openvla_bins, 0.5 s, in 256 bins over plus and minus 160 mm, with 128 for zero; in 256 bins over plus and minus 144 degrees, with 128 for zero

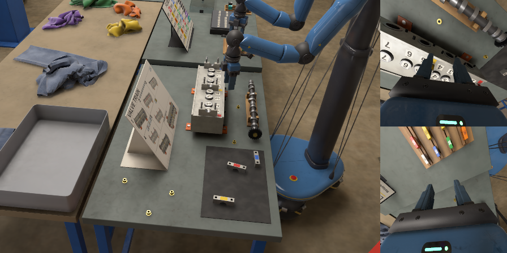R 260 -513 2059, -7 76 65, 91 31 -26, 50. L 180 -197 1669, -4 77 63, 22 62 -75, 50. Base. Camera 1057, 4 -78 -63

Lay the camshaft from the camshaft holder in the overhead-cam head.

148 211 61 128 124 124 134 162 169 107 127 156 151 134 128 128 128
